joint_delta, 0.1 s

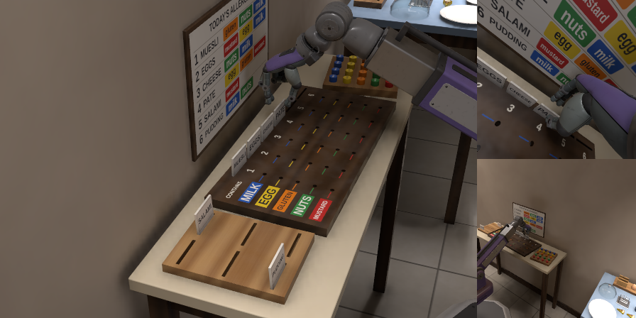R joints -2 116 102 -3 -78 4, 689 22 77, 2 -1 -100, 100 -5 2, 29, tips 15 26 122, 24 69 123, 7 69 123, -8 30 73, -18 31 65. Torso joints 340. Base. Camera 278 1260 742, 32 -78 -54, -93 -37 -2

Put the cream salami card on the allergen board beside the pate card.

R458508507477490533502t500499500i500501500m500501500r499501503l500501503 B500500500
